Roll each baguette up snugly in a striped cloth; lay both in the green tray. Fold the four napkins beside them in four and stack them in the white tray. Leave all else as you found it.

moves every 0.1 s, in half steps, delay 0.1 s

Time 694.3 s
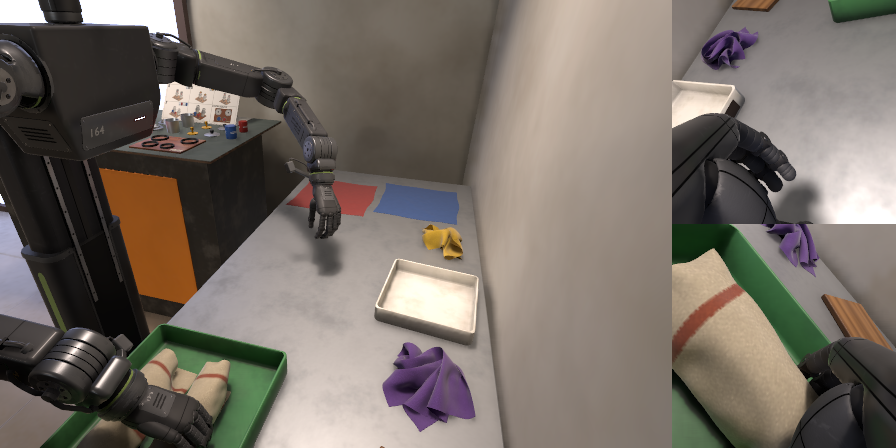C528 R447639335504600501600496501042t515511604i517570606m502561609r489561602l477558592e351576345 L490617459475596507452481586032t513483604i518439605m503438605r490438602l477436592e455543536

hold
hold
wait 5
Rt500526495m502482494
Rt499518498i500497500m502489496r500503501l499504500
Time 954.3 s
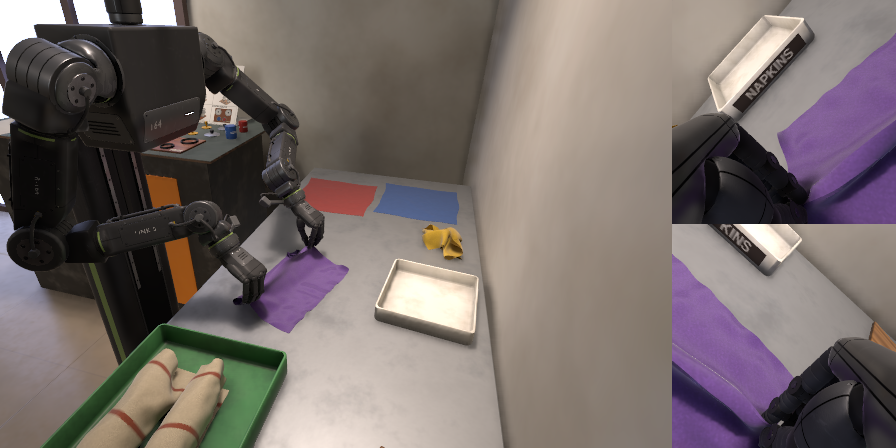C528 R459631413504600498590496457000t513530605i519539605m503539606r489538602l477539592e363596404 L486631467503600498412504548000t511470605i518459605m504459605r490462602l477460591e457572553

R496438514496500491500 L518438501497508494500
R495436516496498491500 L518436501497510494500
R494436518494498490500e501502505 L520436502497510494500
R495438520494498490500 L522436502495512492500
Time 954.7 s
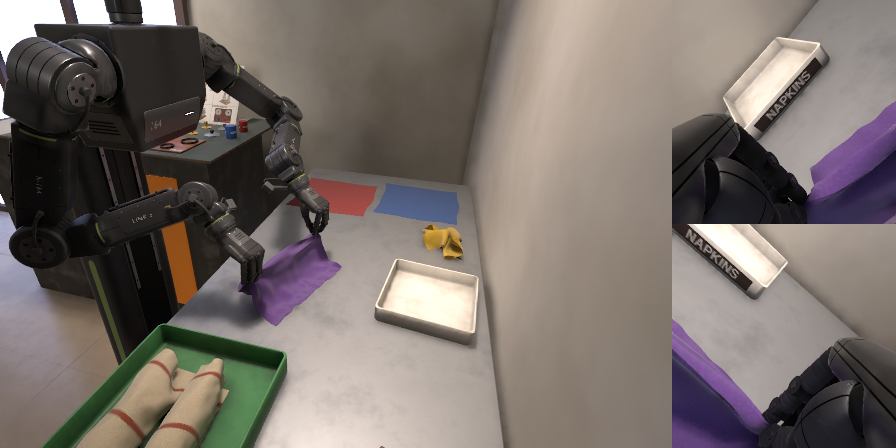C528 R459621415509600496590490458000t513530605i519539605m503539606r489538602l477539592e362596406 L490621467507600496415508552000t511470605i518459605m504459605r490462602l477460591e460567555

R495440525495498488500 L524436503495514492500
R493440528495498488500 L527438502493516491500
R492440533494496487500 L528440503493518491500
R491442534494496487500e494500538 L528442503493520491500
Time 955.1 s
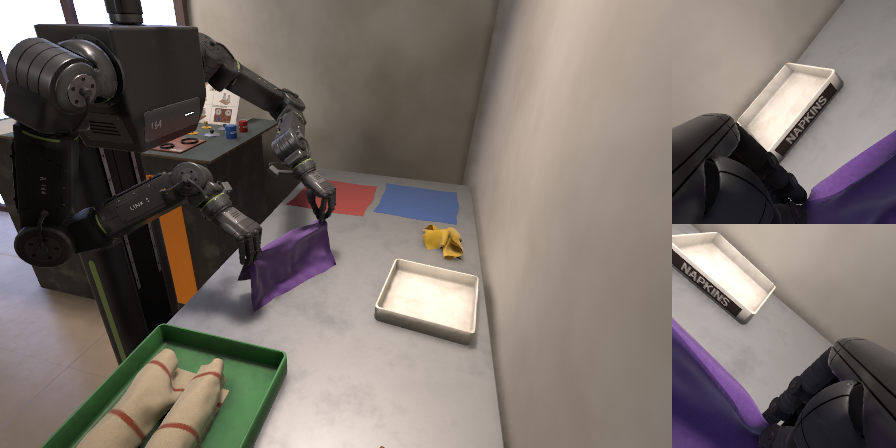C528 R458610419516598493590483459000t513530605i519539605m503539606r489538602l477539592e362596408 L494611467511599492420513559000t511470605i518459605m504459605r490462602l477460591e462562559

R491446532495496488500e487496553 L528444503493520491500
R493454528497498489500e482492562 L524452503494518494500
R493462524496498491500e487492550 L520460502494514494500
R494472518e496498523 L515470502496510495500
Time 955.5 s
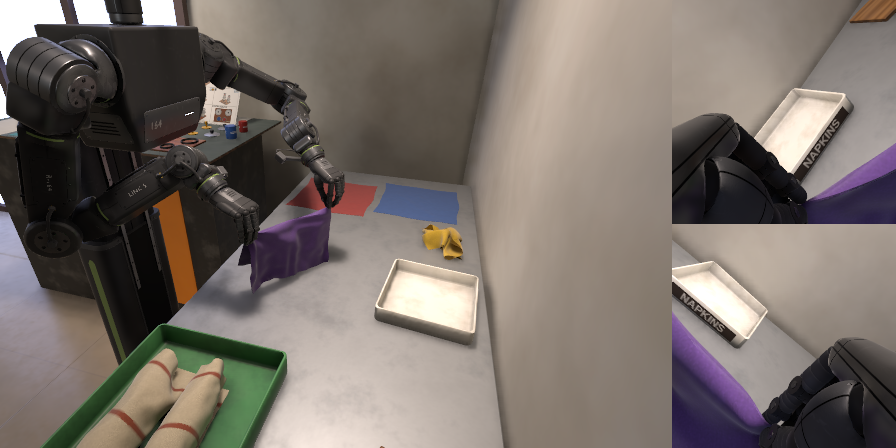C528 R458602425522597491589476461000t512530605i519539605m503539606r489538602l477539592e361595416 L499602468514598487428518566000t511470605i518459605m504459605r490462602l477460591e463555562

R496480511499498495500e503502499 L509480501498508496500
Re505504491 L505488499
hold
hold
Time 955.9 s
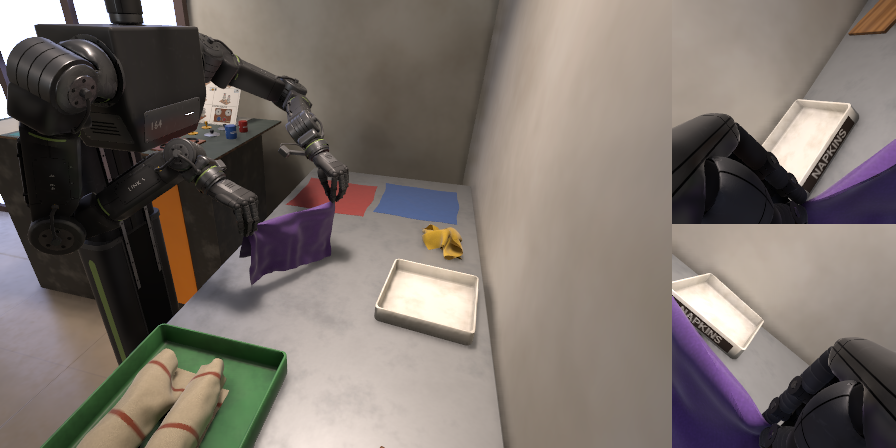C528 R457599427525596490589473462000t512530604i519539605m503539606r489538602l477539592e361595418 L501599468515598485431521569000t511470605i518459605m504459605r490462602l477460591e463552564

hold
hold
hold
R497500498
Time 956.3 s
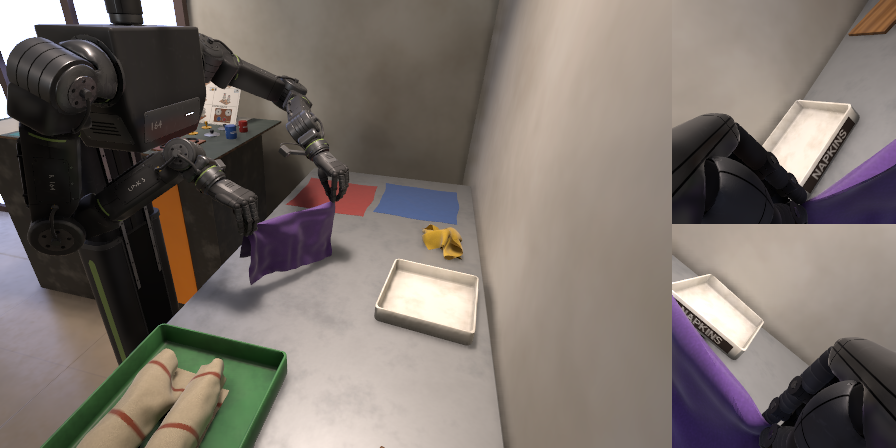C528 R457598427525596490589473463000t512530604i519539605m503539606r489538602l477539592e361595418 L501599468515598485431521569000t511470605i518459605m504459605r490462602l477460591e463552564

hold
hold
hold
hold
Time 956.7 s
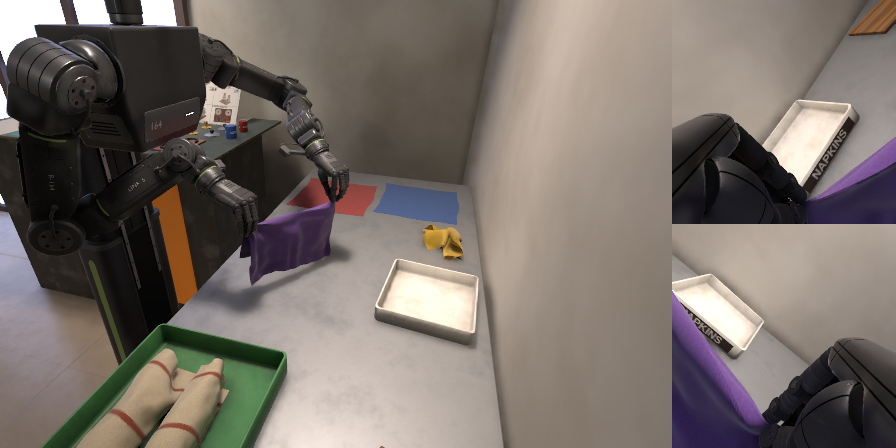C528 R457599427525596490589473463000t512530604i519539605m503539606r489538602l477539592e360595418 L501599468515598485431521569000t511470605i518459605m504459605r490462602l477460591e463552564

hold
hold
hold
hold
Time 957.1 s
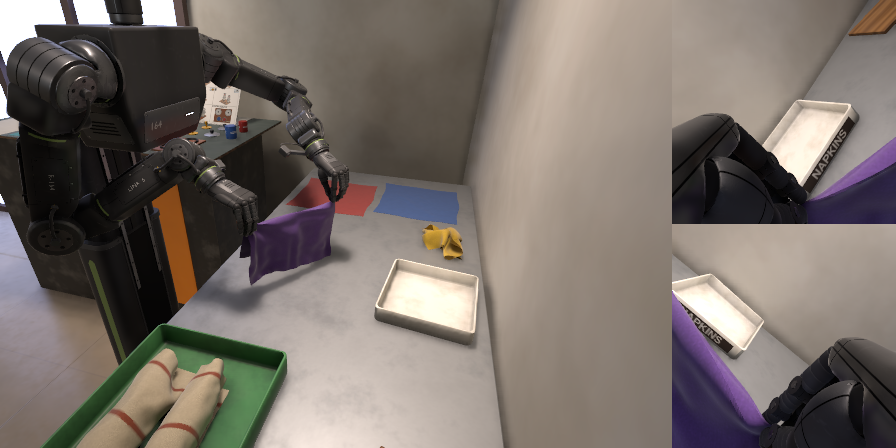C528 R457599427525596490589473463000t512530604i519539605m503539606r489538602l477539592e360595418 L501599468515598485431521569000t511470605i518459605m504459605r490462602l477460591e463552564

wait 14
R498502503e496498511 L499500502
R498504508e493494524 L502502504502502501500
R498508515499502502500e493492535 L507508509502504501500
R500510523e493492543 L512512512502508504500
R501516533501502503500e498494538 L516516516502510504500
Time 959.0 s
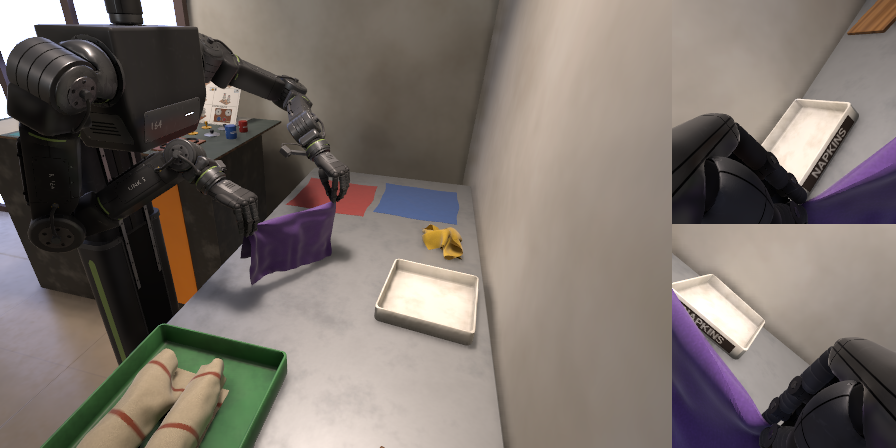C528 R457599428525596490589473462000t512530604i519539605m503539606r489538602l477539592e360595421 L502599469514598486431520570000t511470605i518459605m504459605r490462602l477460591e463552564

R503520541502504501500e506498525 L518518520504512505500
R502526543502504504500e511502513 L520524521505512503500
R503528541e515504502 L521528519505512503500
R501532533502502504500e512504500 L518532513505512503500
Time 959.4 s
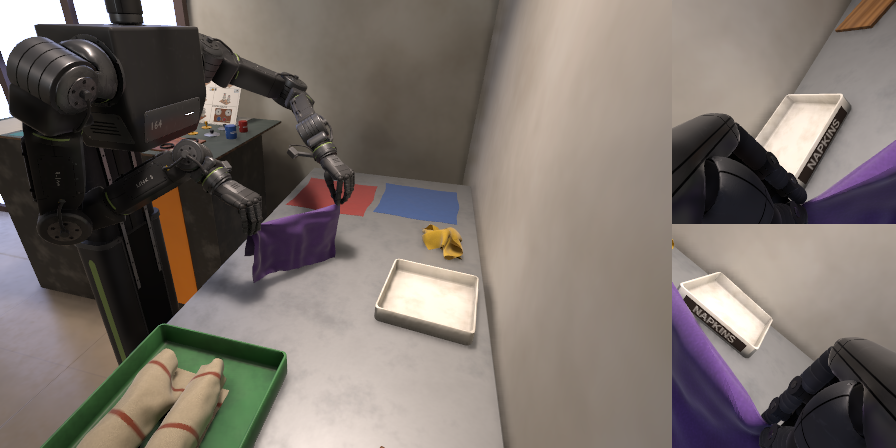C528 R458603434523597489588474460000t512530604i519539605m503539606r489538602l477539592e360594426 L505603472511599487436517575000t511470605i518459605m504459605r490462602l477460591e464549565

R501536522502504504500 L515534506505510503500
R500538507 L513536494505508503500
R501536494502504504500 L510536483503506502500
R502534480504506505500 L508534470503506502500
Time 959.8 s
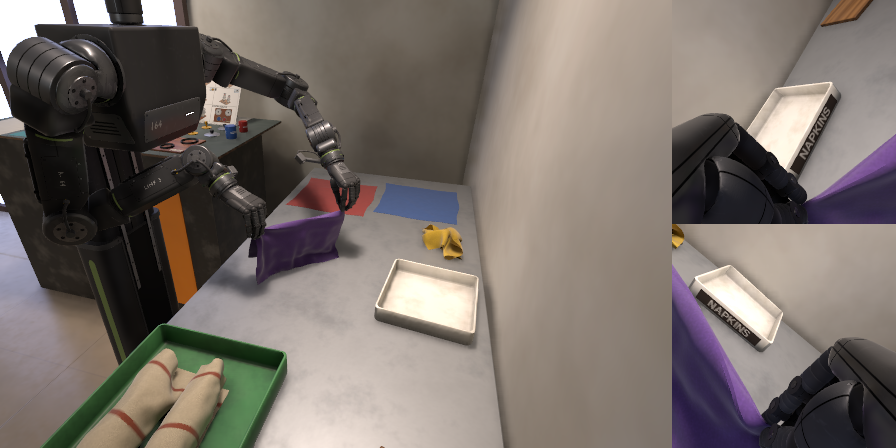C528 R459608439521597490588477458000t512530604i519539605m503539606r489538602l477539592e361595426 L508608473508599489440514579000t511470605i518459605m504459605r490462602l477460591e465549564

R503532472504506505500 L509530461505506503500e529510459
R502528464503508506500 L510528452505506503500e531512451
R503526463503508506500 L511526451505506503500
R505526461505508508500 L509526450505506503500
